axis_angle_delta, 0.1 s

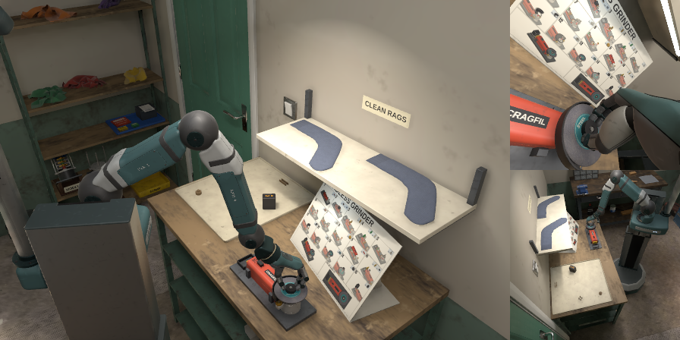R -2 -519 112, -16 -1 -99, 7 -100 0, 25, tips 15 27 124, 21 67 125, 4 68 125. Base. Camera -935 -356 1139, 84 -6 -54, -8 -100 -2

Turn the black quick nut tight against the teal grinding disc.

position: 0.0 0.1 -0.1; rotation: 0.98 0.14 0.10 0.2; gripper: 0.7; thumb: 0.5 4.4 -2.3; index: -0.1 -3.0 -1.4; middle: 0.1 -1.6 -0.7
base: 0.0 0.0 0.0
